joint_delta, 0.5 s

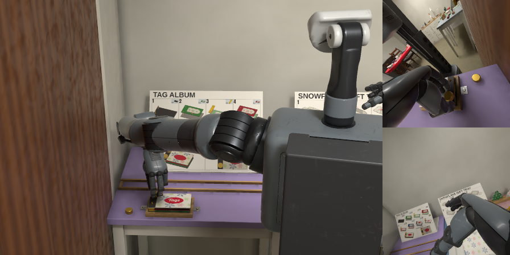R joints 17 45 7 127 -111 69 -113, 490 -92 1213, 12 86 -50, 99 -15 -1, 96, tips 17 -13 122, 29 106 123, 6 107 125, -18 107 121. L joints 41 63 -49 28 -89 107 5, 438 546 855, 0 2 -100, 81 59 1, 29, tips 17 -24 123, 26 -70 124, 6 -70 125, -13 -41 66. Torso joints 703. Base. Camera -1015 39 1787, 88 23 -42, 24 -97 -1

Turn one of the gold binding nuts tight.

R500500500499500500500500 L499508490526487497474490t500493499i500504500m500505499r500500499 B500500500
